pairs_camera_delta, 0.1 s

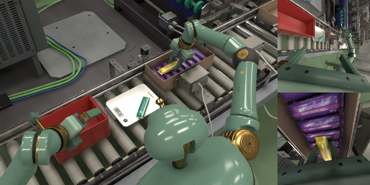R 166 -131 1396, -32 66 68, 57 71 -42, 33. L -160 94 872, 37 -17 91, 67 -63 -39, 110. Camera 1031, -1 -66 -75

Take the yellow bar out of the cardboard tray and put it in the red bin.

R: position x=+0 y=-1 z=+0 rotation rx=+0.1 ry=+0.0 rz=+0.1 grip=-10 | L: position x=+0 y=+0 z=+0
